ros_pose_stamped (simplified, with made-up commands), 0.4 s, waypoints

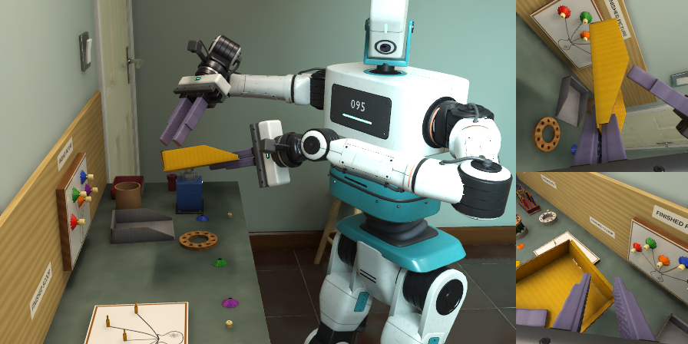R 566 -128 296, 69 32 -65, 26 -95 -18, 33. L 502 -46 253, 39 -86 -33, -3 -37 93, 1. Base. Camera 1098 1022 657, -52 -79 -33, -84 54 2
right_pose: {position: {x: 0.5655, y: -0.1281, z: 0.2958}, orientation: {x: -0.904, y: -0.085, z: -0.395, w: 0.139}}
right_gripper: {position: 0.0334}
left_pose: {position: {x: 0.5022, y: -0.0456, z: 0.2527}, orientation: {x: 0.808, y: 0.103, z: 0.174, w: 0.553}}
left_gripper: {position: 0.0014}
base: {forward: 0.0000, left: 0.0000, turn_left: 0.000}

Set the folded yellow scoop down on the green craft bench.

right_pose: {position: {x: 0.5908, y: -0.1536, z: 0.2635}, orientation: {x: -0.922, y: 0.060, z: -0.350, w: 0.155}}
right_gripper: {position: 0.0364}
left_pose: {position: {x: 0.5485, y: -0.0737, z: 0.2319}, orientation: {x: 0.800, y: 0.170, z: 0.238, w: 0.524}}
left_gripper: {position: 0.0003}
base: {forward: 0.0001, left: 0.0000, turn_left: 0.000}
